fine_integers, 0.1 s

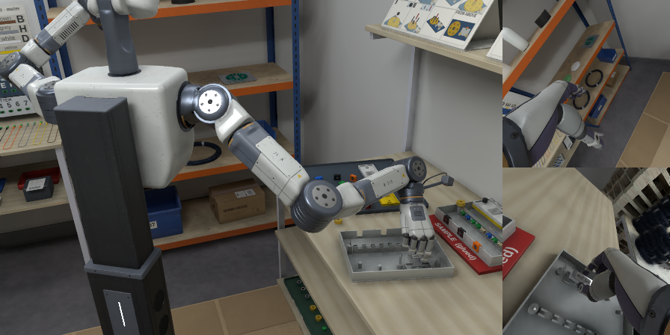R 104 -737 45, 0 0 -100, -96 -28 0, 6, tips 16 33 124, 16 62 125, 7 45 63, -10 43 56, -22 42 50. L 550 296 465, 0 0 -100, -100 0 0, 96, tips 15 12 123, 21 -106 124, 4 -106 125, -13 -107 122, -28 -104 102. Base. Camera -962 -608 814, 86 25 -44, 26 -97 -6
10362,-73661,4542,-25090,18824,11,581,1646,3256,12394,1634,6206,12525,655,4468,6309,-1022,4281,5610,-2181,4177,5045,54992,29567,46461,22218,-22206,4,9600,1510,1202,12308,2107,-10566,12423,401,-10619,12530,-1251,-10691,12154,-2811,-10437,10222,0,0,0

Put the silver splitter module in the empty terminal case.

10438,-73620,3037,-24992,19026,8,0,1843,4845,11887,1825,4705,12024,655,4470,6301,-1059,4231,5591,-2125,4136,5073,55059,29633,46429,22210,-22202,-2,9600,1510,1202,12308,2107,-10566,12423,401,-10619,12530,-1251,-10691,12154,-2811,-10437,10222,5,4,-2
